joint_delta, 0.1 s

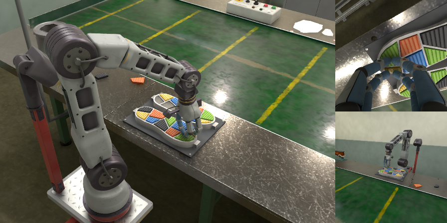R joints 24 -10 133 0 50 -89, 622 -133 53, 11 -5 -99, 42 91 0, 0, tips 18 -7 144, 18 8 144, -18 11 147, -18 -11 146. Torso joints 205. Camera -170 -614 879, 63 46 -62, 60 -80 2

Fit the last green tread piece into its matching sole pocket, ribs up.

R494499511499485509508t500494503i500504503m500499499r500501499
